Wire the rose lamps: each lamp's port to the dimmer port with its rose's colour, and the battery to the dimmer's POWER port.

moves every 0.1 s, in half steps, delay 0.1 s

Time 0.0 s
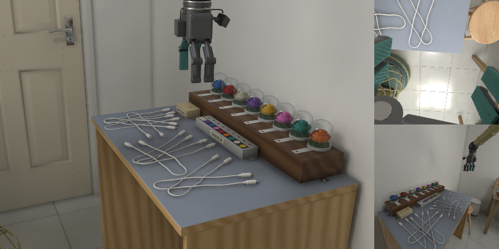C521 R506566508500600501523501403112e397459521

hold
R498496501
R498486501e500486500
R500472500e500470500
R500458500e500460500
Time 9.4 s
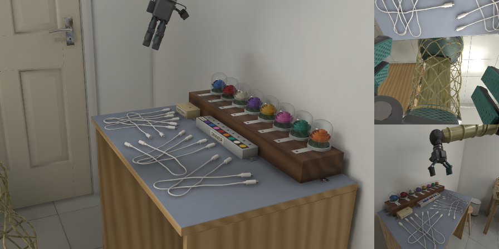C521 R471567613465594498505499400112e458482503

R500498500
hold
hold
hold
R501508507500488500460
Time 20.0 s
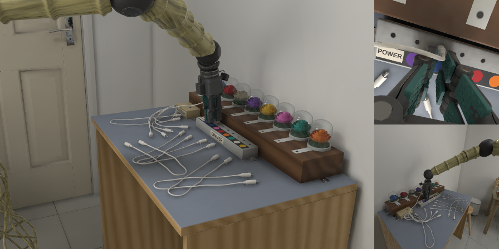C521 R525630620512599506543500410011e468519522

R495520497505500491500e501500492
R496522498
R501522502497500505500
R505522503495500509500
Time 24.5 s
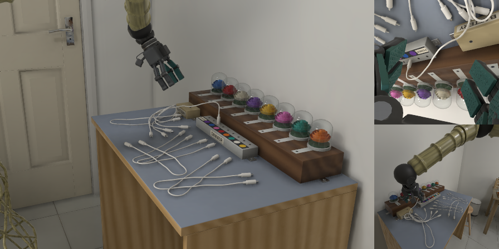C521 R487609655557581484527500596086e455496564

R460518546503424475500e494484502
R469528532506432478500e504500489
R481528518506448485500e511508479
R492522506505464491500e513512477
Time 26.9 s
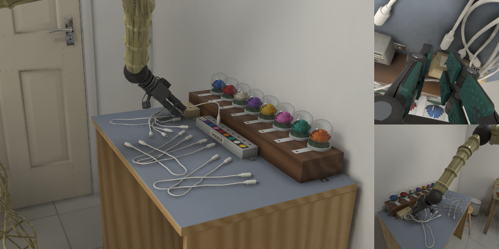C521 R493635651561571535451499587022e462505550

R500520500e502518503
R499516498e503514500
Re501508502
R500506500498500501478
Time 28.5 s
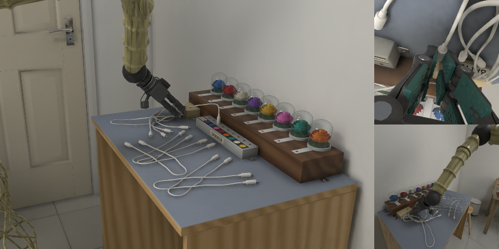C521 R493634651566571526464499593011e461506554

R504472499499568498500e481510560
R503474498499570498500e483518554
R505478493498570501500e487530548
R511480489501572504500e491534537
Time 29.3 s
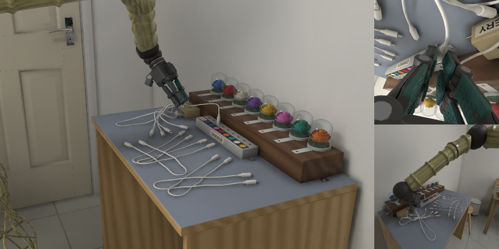C521 R497624647551577461561499579011e457514569

R527484469527570522500e524530440
R525488467531568517500e527528433
R527488469533568513500e525522422
R529492469535568508500
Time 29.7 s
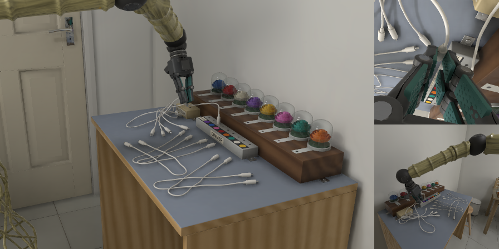C521 R501621642519589460590500543011e462521557

R531494471536568504500
R532498475537568499500e520516408
R531504481536568494500e515516409
R529510488535568490500e511510420
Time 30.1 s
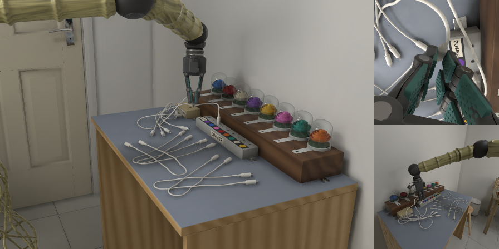C521 R508619635499598481600500493011e467524539

R526510495535568486500e507502428
R520512500531568481500e504500436
R515512503528568478500e501492453
R512512506526564475500e499480470
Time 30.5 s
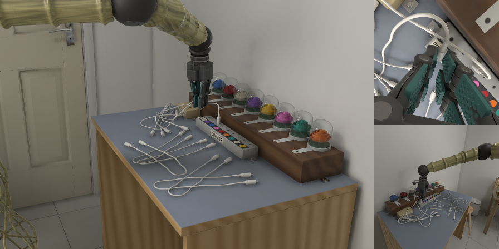C521 R514622633506599508579500438011e468525523

R509512508522554473500e499476488
R503510508516540478500e499484498
R499506506509524485500e500494503
R500502503504512492500
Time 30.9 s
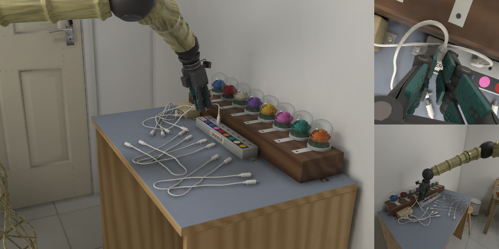C521 R517624634529594517548501412011e468522519

R500500500
hold
hold
R504518505
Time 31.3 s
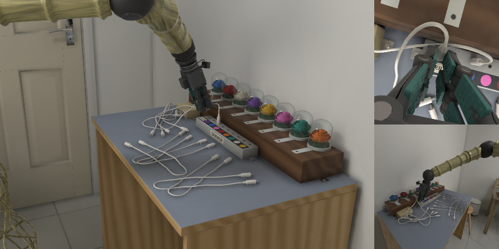C521 R517624634533593517543501410011e468521520

R511532507
R516530510
R517516509
R511514504
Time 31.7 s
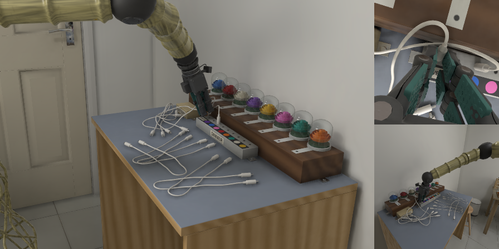C521 R519629636533593517543501410011e468524522

R503516500
R500512500
R500510500498500501500
R499506498493500511500e499510506
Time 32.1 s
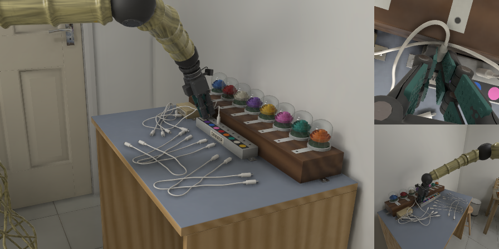C521 R520632636534593517543501410011e468526524

R495502497489500521500
R491500495487500525500
R488500494487500525500
R488502494488500524500
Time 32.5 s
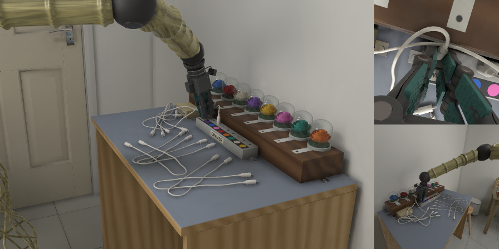C521 R520631636525596513543501410011e468527526

R489502496489500521500
R490504497493500513500e500516513
hold
hold
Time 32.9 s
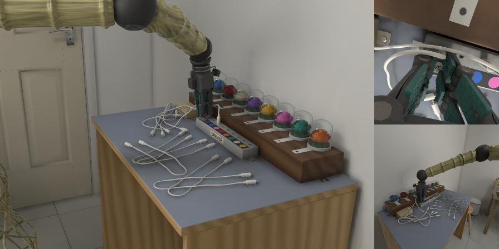C521 R518630635510599505543500410011e468529530

hold
hold
R496510498502500496500
R496516498504500489500
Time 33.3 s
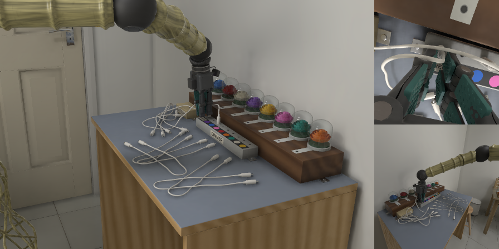C521 R518630635510599505543501410011e468529529

R495518497505500491500
R496520498502500496500
R503522500498500504500
R507524502495500509500
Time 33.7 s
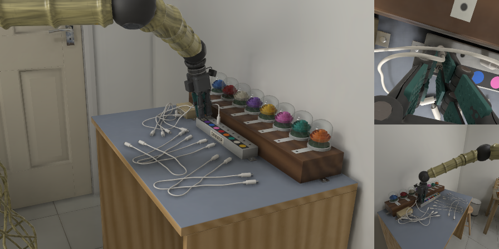C521 R517631635518598509543501410011e468527527

R504524502
R497524500498500501500
hold
R499524498
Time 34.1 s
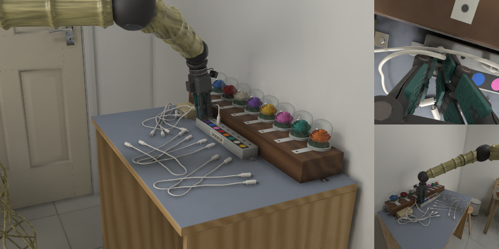C521 R518632635515599507543500410011e468529528

R499524498498498504500
hold
hold
R499510498497500505500
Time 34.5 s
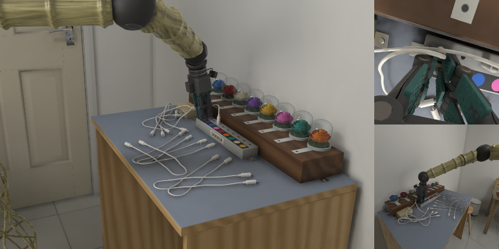C521 R518632635517598508543501410011e468528528

R500498500496500508500e500508503
R500494500
hold
hold
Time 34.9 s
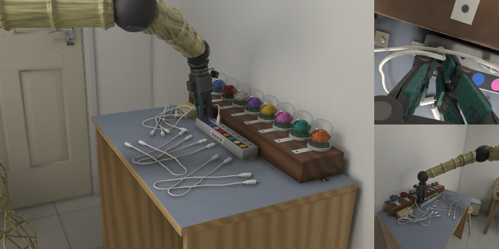C521 R518632635513599507543501410011e468529528

R497496500500500500511
hold
hold
hold
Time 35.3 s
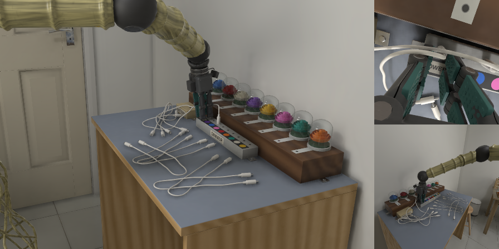C521 R517632635513599507543501410022e468529528

R500496500
R496484498
R487470493
R476456488e501472479
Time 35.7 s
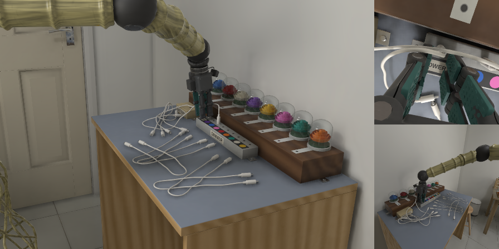C521 R517630635513599507543501410022e468528528

R472454487497494505500e499472476
R476460486493484513500e500484490
R480468488484468522500e498494507
R483468488478450530500e498504530
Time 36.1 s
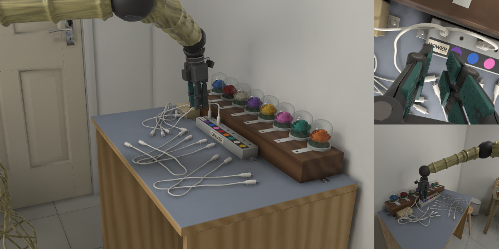C521 R512621632509600505548500412022e468522523

R484468492472436532500e496508556
R483470498467428529500e493506582
R479472506461426525540e485494601
R478476514459426519540e480492614
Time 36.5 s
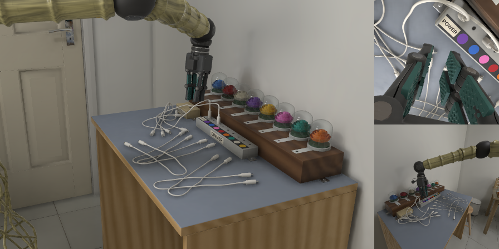C521 R508614630489598485581500442022e467523534

R477480523457426513540e473490615
R477484526455426507540e469488616
R473486531454426500526e464480607
R473492537455426495500e461478599
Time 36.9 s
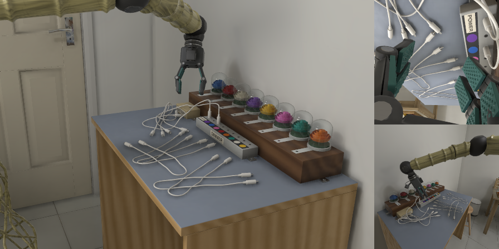C521 R505610633494589455599500486068e462520557

R471494538456426489500e459472588
R470496539459426484500e460464575
R468498537469426483500e467454551
R470500533482426486500e477444523
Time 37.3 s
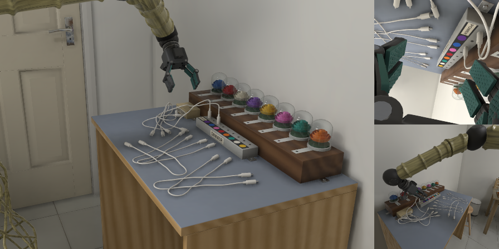C521 R498609641535567434588500547086e454514576

R471500528491426492500e489442499
R470502526498426497500e497444480
R473504527500426500500e501446469
R474508528501428502500e503452465
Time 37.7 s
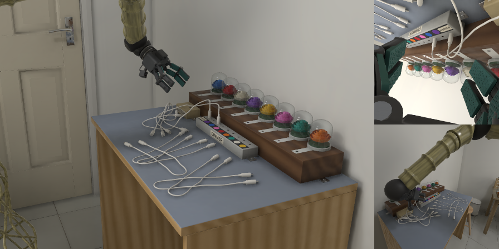C521 R492609648571557460549500587086e451502577

R475512527501428502500e506458459
R477518523501428502500e510468457
R481522518501430502500e515478450
R489524511501438502500e519490447
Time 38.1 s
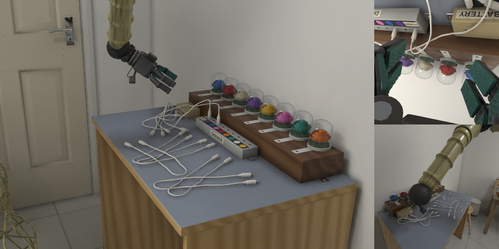C521 R486611654582558503496500600086e452493569

R497520505501452502500e519500450
R500516500501468502500
R500508500500482500500
hold
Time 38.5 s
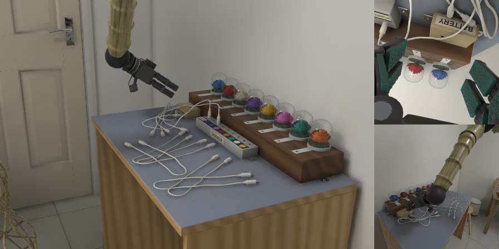C521 R484615656575558531462500592086e455492560

hold
R503500500
hold
hold
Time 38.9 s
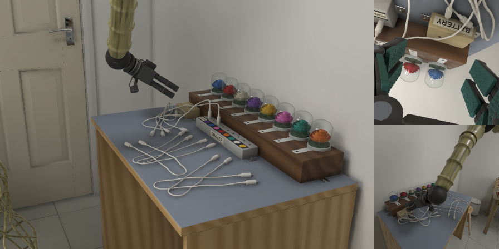C521 R484616656574558535457500590086e455491559

R504508502501498502460
R509518505500496503460
R519532511500494503460
R524542514498492504460
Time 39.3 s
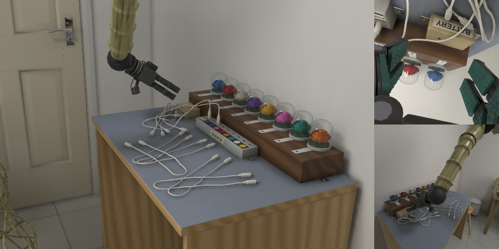C521 R485618656573559536456500590075e456493559

R527550515498490504471e513540500
R525548513498490504500e515546496
R517546509498492504500e510538500
R511538507e505530506
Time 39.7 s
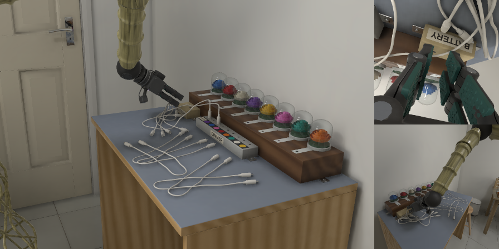C521 R491628659568561540450500587022e458501559

R504526505e504524505
R500518500
R500518497
R500522500
